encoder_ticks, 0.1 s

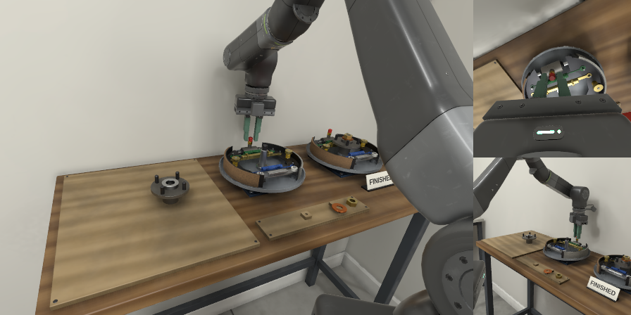R joints -33 54 60 0 66 16, 626 285 91, 0 0 -100, 29 -96 0, 19. Torso joints 495. Base. Camera -142 242 386, 90 9 -43, 15 -99 9
1677,2664,2728,2049,2797,2227,19,495,0,0,2048

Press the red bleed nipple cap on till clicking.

1678,2665,2727,2049,2798,2227,27,495,0,0,2048
